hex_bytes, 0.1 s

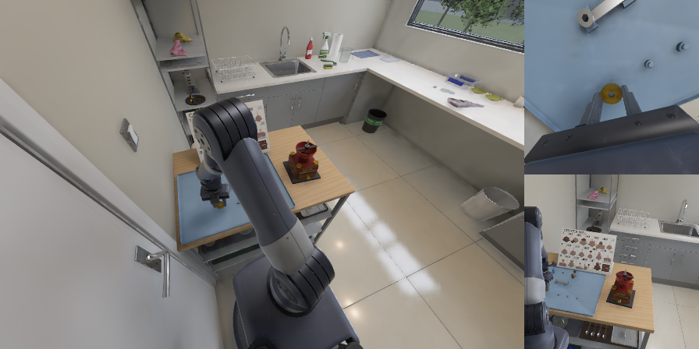R -193 699 412, 1 100 0, 99 -1 12, 37. Base. Camera 747, 0 76 64, 100 0 0

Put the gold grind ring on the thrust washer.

88591E761800800800C70800800800
